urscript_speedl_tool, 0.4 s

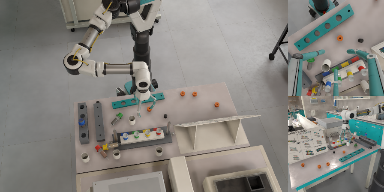R 5 1510 919, 0 100 -1, 65 -1 -76, 87, tips 0 -50 200, 43 25 200, -43 25 200. Base. Camera 1624, 1 83 56, 100 -1 0

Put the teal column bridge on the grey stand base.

speedl(in_tool([0.082, -0.195, 0.049, 0.01, 0.00, 0.83]), a=5)
rq_move(127)
set_thumb([0.000, 0.000, 0.000])
set_index([0.000, 0.000, 0.000])
set_middle([0.000, 0.000, 0.000])
set_base([0.000, 0.000, 0.000])
